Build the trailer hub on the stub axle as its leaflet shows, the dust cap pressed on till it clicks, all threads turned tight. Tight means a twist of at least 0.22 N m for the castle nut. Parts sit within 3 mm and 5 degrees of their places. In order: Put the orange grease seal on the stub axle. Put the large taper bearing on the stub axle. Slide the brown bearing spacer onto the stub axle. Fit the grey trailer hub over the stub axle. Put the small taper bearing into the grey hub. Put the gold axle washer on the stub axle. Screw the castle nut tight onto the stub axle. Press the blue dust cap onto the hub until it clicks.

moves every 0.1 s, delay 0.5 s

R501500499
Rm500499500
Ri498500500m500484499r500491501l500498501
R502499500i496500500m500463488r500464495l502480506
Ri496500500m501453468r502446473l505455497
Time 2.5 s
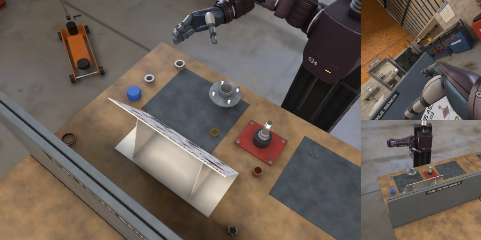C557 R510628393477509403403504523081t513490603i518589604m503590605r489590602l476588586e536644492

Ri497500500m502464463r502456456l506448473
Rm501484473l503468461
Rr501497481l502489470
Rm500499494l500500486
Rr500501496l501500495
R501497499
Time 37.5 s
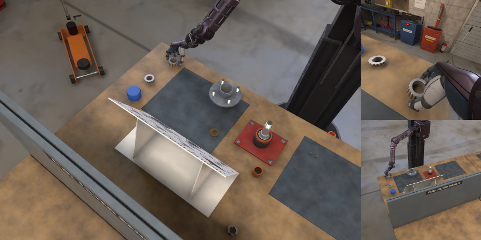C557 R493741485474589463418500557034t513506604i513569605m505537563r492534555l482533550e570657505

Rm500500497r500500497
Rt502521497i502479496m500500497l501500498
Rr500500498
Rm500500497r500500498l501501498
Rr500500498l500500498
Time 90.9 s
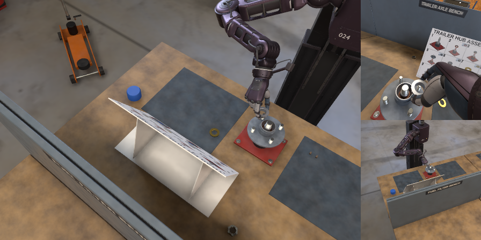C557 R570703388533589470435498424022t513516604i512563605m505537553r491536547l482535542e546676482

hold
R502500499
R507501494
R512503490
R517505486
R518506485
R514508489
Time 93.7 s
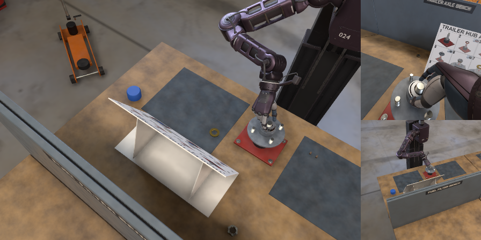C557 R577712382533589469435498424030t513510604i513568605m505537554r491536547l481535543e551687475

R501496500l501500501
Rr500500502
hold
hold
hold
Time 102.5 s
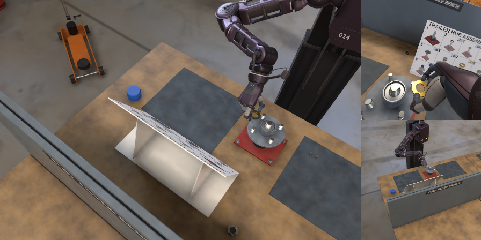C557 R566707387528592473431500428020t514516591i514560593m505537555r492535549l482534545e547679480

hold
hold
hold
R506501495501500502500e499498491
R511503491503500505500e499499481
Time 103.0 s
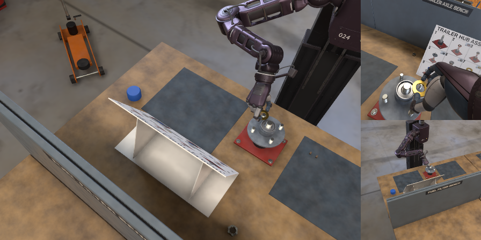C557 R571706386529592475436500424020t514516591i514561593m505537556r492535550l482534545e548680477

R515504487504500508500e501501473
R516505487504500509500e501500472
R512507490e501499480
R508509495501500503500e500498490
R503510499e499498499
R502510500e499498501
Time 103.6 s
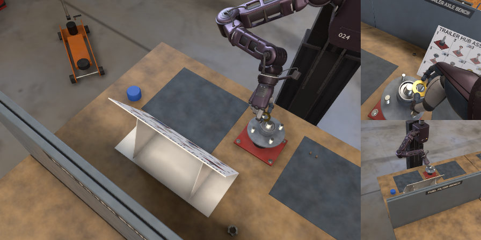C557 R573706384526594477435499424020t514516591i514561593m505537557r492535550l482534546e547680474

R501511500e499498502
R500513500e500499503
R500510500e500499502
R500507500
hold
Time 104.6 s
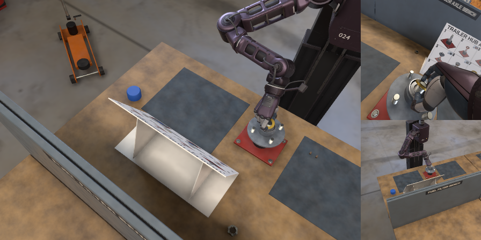C557 R577714381519596480436497424017t513518590i514557591m505537557r492535550l482534546e548679466

Rt500502500r499500499l500501499
R502499501
hold
hold
hold
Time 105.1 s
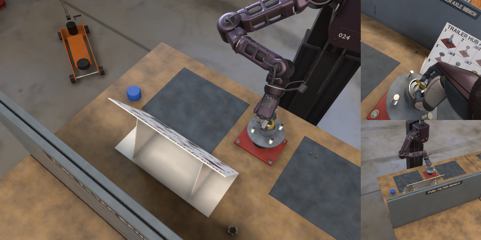C557 R577714381519596480436497424013t514521590i514556591m505537555r492536549l482534545e548679466

hold
hold
hold
hold
hold
hold
hold
hold
Rt499501499
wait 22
Ri501494498
hold
hold
hold
hold
hold
hold
hold
hold
hold
hold
hold
hold
hold
hold
hold
hold
hold
Ri501497499
Rt500499500i500501500
Rt500497500i500502500
Rt499495501i499504500
Rt499491500i498512499m500500502r500500502l500500501
Rt498492500m500500505r501498503l500500502
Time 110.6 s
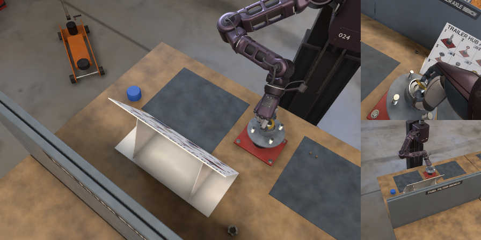C557 R577714381519596480436497424013t514521590i514557592m505537555r491535548l482535544e548679466

Rt499494500i499507499m500500505r501498503l501498504
Rt500497500m500500505r500499503l500499503
hold
Rm500500502r500500502l500500501
R502498501t501499500m500500502r500500502l500500501
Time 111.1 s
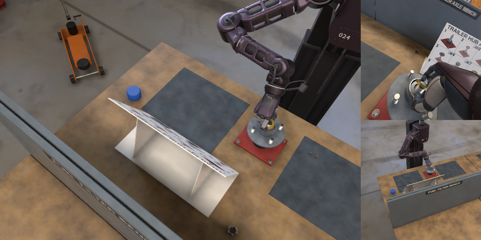C557 R577714381519596480436497424021t513516591i514562592m505537555r491535549l482535544e548679466

R504494505e497493502
R505490507r500500502l500500501e495489503
R506487509l501499501e495488503
R504490507l501499501e496491503
hold
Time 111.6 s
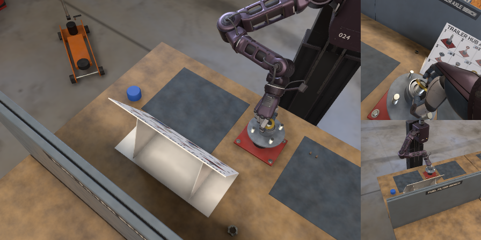C557 R577714381519596480436497424030t512511591i513569591m505537561r492534553l481534548e548679466

R502499501
hold
hold
hold
hold
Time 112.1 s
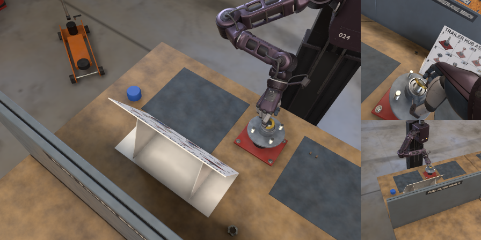C557 R578710384519596480436496424030t513510591i513569591m505537563r492533556l482533550e546675467

R503499502
R506499505e498495501
R508498507e498493501
R509498507e498493500
R508499505e498495500
R506500504e498495500
R505500503e498495500
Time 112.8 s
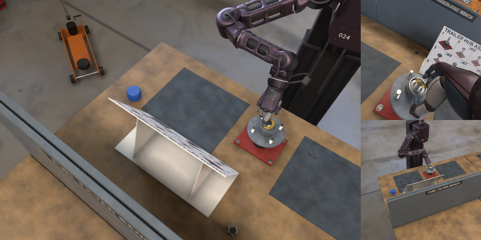C557 R579710385519596480436497423030t513510591i513569591m505537563r492533556l482533550e546675467

R504500502e499496500
R504500502e499495499
R504500502e499495499
R504499502e499495499
R504499502e499495499
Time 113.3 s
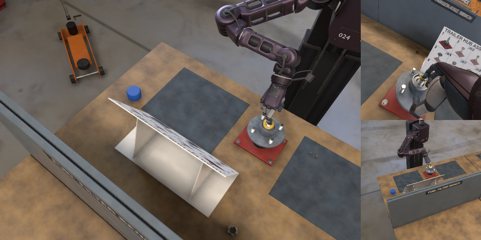C557 R582709388519596480436497424030t513510591i513569591m505537563r492533556l482533550e545673467

hold
hold
hold
hold
hold
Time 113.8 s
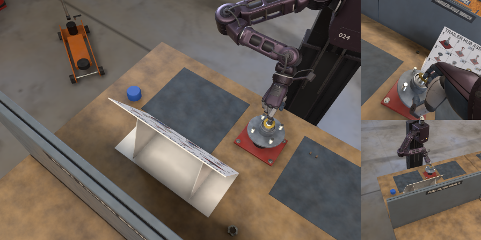C557 R583709389519596480436496424030t513510591i513569591m505537563r492533556l482533550e544671466

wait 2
R502501500
R503502501
R503502501
R503502501
R503502501
R503502501
R502502501
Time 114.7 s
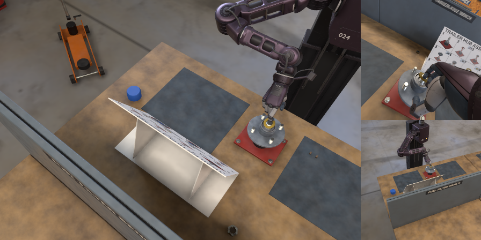C557 R584709389519596480436497424030t513510591i513569591m505537563r492533556l482533550e544670466

R502502501
hold
hold
hold
hold
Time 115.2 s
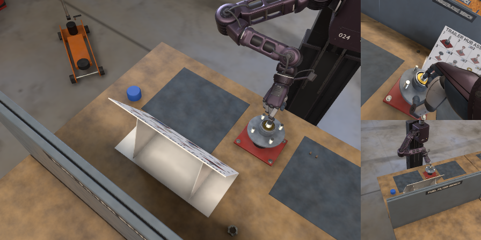C557 R585711390519596480436497424030t513510591i513569591m505537563r492533556l482533550e544671466

hold
R501500500
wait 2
R500490500e498491499
R497479499e495479498
R486467494e492467502
R472461490501501501500e493465506
R461460486504503503500e494463504
R455462485506505505500e496464500
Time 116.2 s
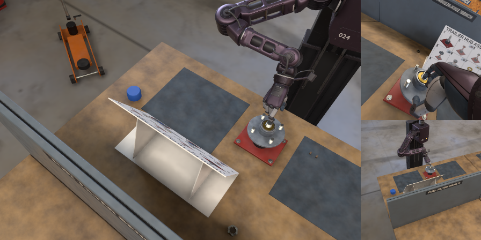C557 R585711390519596480436497424030t513510591i513569591m505537563r492533556l482533550e544671466

R452465483507506505500e498465495
R451467483507506505500
R450469482506506505500
R450470483506506505500e503468491
R449470482505505505500e505458489
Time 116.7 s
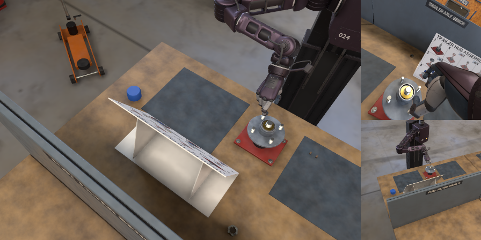C557 R573695386516597482434497425030t513510591i513569591m505537563r492533556l482533550e541657467

R449469483505505506500e507459487
R451471484505505505500e508470483
R454472484505505505500e509477480
R464478487504504504500e508484482
R477486491
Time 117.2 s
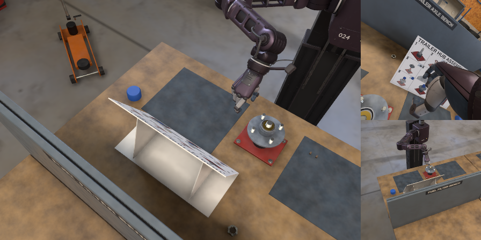C557 R548680378508599492427500432030t513510591i513569591m505537563r492533556l482533550e541644463

R489493496501501502500
hold
hold
R502500500
hold
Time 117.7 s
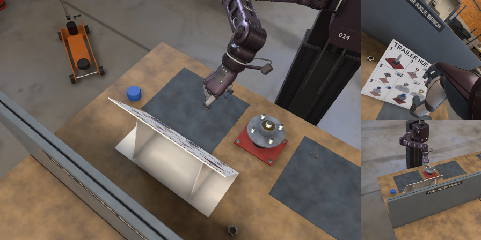C557 R526668371501600500422501437030t513510591i513569591m505537563r492533556l482533550e545629455

B502502500
B509507500
B519515500
B530523500
B539530500
B545535500
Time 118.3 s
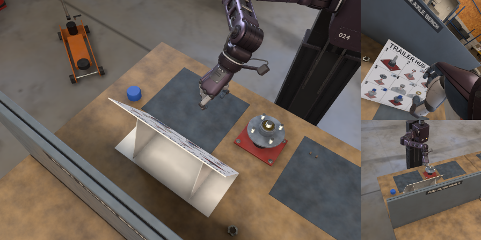C557 R524667370500600500422500437030t513510591i513569591m505537563r492533556l482533550e546628453

B550539499
B552541499
B553541500
B551540500
B547537500
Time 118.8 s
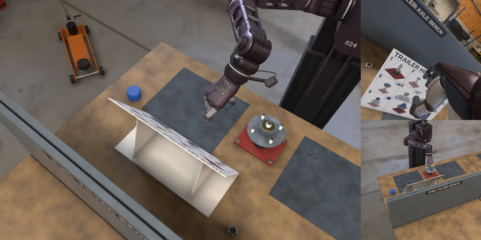C557 R528666357500600500422500437030t513510591i513569591m505537563r492533556l482533550e549628439

B541532499
B533526500
B524519500
B514510500
hold
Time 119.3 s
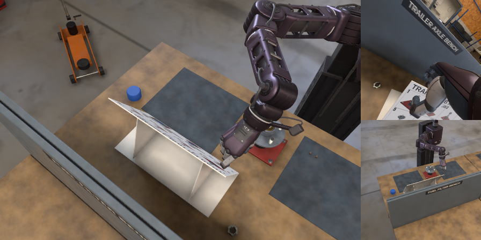C557 R536667324500600500422500437030t513510591i513569591m505537563r492533556l482533550e558628407

hold
hold
hold
hold
hold
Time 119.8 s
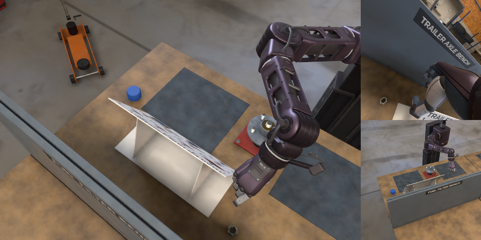C557 R541667305500600500422500438030t513510591i513569591m505537563r492533556l482533550e562628389

hold
hold
hold
hold
R502505500
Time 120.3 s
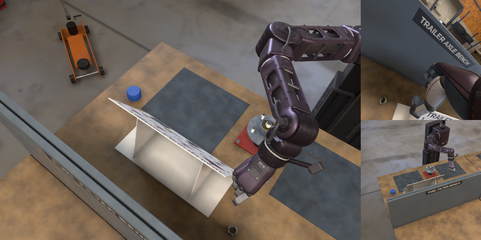C557 R540667305500600500422500438030t513510591i513569591m505537563r492533556l482533550e562628388

R502513500
R501528500
R501541500
R502551500
R502554500e497519499
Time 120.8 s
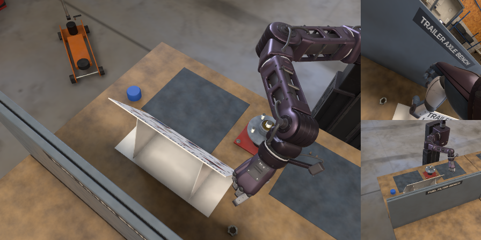C557 R540667305500600500422500438030t513510591i513569591m505537563r492533556l482533550e562628388

R502554500e498519497
R502554500e499520495
R502555500e500522492
R502555500
R502554500
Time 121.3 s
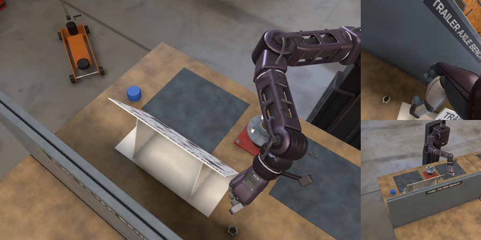C557 R541684305500600500422500438030t513510591i513569591m505537563r492533556l482533550e561634388

R502552500
R502541500
R502528500
R501514501
hold
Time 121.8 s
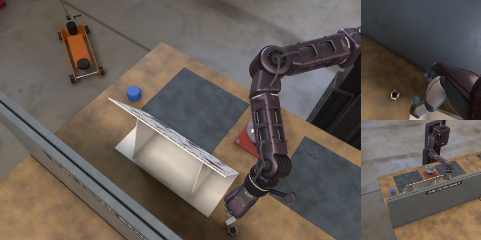C557 R541711305500600500422500438030t513510591i513569591m505537563r492533556l482533550e561644385

hold
hold
hold
hold
hold
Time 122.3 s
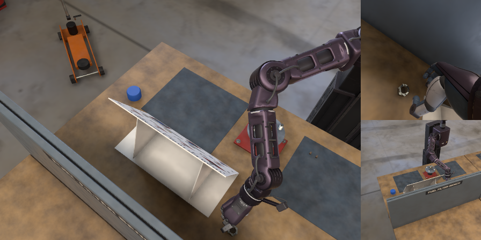C557 R541727304500600500422500438030t513510591i513569591m505537563r492533556l482533550e562653381

hold
Rt500500501i500500502
Rt501497506i501505508m500500509
Rt502490511i502513512m499510527
Rt500484511i504517510m499535539
Rt500483506i506513505m500547531
Rt499490503m501539516
Rt499496500i503502500m501524502
Rt499498500m501511500
hold
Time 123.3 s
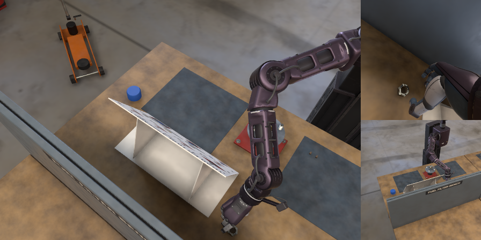C557 R541726305500600500422500438043t515504599i514579602m504540582r492533556l482533550e562653381

hold
hold
R502502500500498500500t500506502i500491502m500493500
R503507499500495500500t500512501i500484501m500488499
R503514497500490500500m500489500
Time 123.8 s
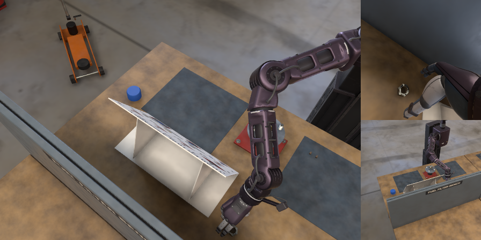C557 R541726305500600500422500438081t513490603i519589604m505589605r492533556l482533550e562653381

R504519495500487500500t499511500i500489500m500488500e503507495
R504519496500486500500t499510500m500489500
R503516497500488501500t500505500i500496500m500495500
R503515498499492501500t500504500m500496500
R503514498t500503500
R502514499t501516498i500493499m500491498r500501498l500500499
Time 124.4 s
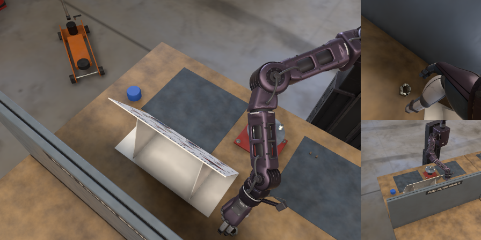C557 R541729304500600500426500433065t513500605i519575605m505580605r492533556l482533550e562655381

R501512500t500504500i500497500m500497500r500501500l500501500
R501508501t500498500i500501500m500501500l500500501
R501503500500500500500m500504501r500500501l500500501
hold
R502499500
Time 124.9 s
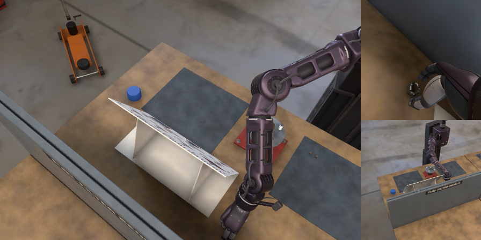C557 R542738302500600500438500421048t513508605i519569605m505570605r492533556l482533550e564659378

hold
Rt500506500i500495500m500495500
R501499501
Rt500506500i500495500m500495500
Rt500505500i500496500m500495500
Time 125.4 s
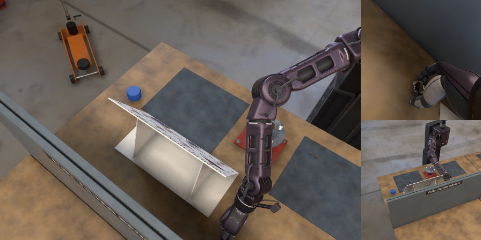C557 R542741302500600500438500422045t513510605i519568605m505568605r492534556l482533550e565661377

Rt500504500i500496500m500495500
Rt500504500i500496500m500495500
Rt500504500i500496500m500495500
Rt500500499i500496500m500499500
Ri500498500m500501500
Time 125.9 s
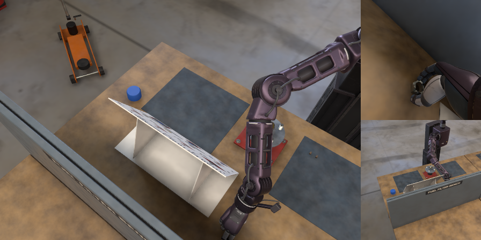C557 R542741302500600500438500422035t513516605i519563605m505563605r492534556l482533550e565661377

Rt500507499m500497499r500500499l500500499
Rt501514497i500497499m500494498r500500497l500500498
Rt501518496i500494498m500492497l501500498
Rt501516496l501500498
Ri499493498m499492497r500500498l501500498
